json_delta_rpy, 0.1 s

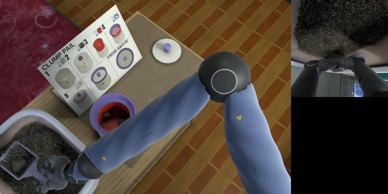R 800 169 125, 50 48 -72, -73 68 -6, 0, tips 0 -4 166, 15 -27 117, -15 31 178. Base. Camera 444 -28 1173, 30 -26 -92, -65 -76 0

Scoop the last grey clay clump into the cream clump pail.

{"arm": {"position": {"x": -5.1, "y": -4.9, "z": 8.8}, "rotation": {"roll": 0.0, "pitch": -0.3, "yaw": -0.8}, "index": {"index_x": 0.0, "index_y": 0.7, "index_z": 1.5}, "middle": {"middle_x": 0.0, "middle_y": 1.3, "middle_z": 0.2}}}
